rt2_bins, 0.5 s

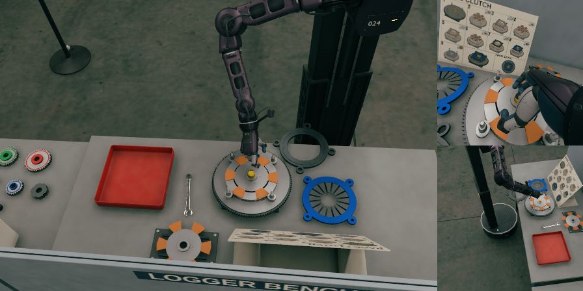R 305 -409 982, 21 39 -90, 87 -49 -1, 31, tips 13 9 91, 13 70 91, 5 37 62, -8 34 55, -18 33 50. Base. Camera 1069 -588 2170, -58 3 -81, 15 99 -7

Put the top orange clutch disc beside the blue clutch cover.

0 142 105 118 127 127 127 157 128 128 128 128 128 128 128 128 128 128 128 128 128 128 128 128 128 128
